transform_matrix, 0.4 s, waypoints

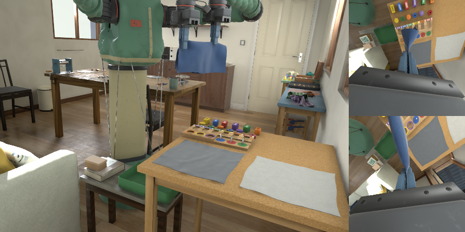R 862 -108 1138, 1 0 -100, 99 15 1, 3. L 838 47 1159, 0 0 -100, 99 15 0, 2. Base. Camera 1707 -587 1151, -84 46 -28, 46 89 5
right matrix: -0.154 0.988 0.007 0.862 0.988 0.154 -0.004 -0.108 -0.005 0.006 -1.000 1.138; gripper: 0.003
left matrix: -0.153 0.988 0.003 0.838 0.988 0.153 0.002 0.047 0.002 0.003 -1.000 1.159; gripper: 0.002
base: 0.000 0.000 0.000

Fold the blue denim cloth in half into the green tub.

right matrix: 0.099 0.995 0.002 0.786 0.995 -0.099 0.001 -0.115 0.001 0.002 -1.000 1.094; gripper: 0.000
left matrix: 0.099 0.995 -0.002 0.801 0.995 -0.099 0.000 0.040 0.000 -0.002 -1.000 1.116; gripper: 0.000
base: -0.001 -0.001 -0.001
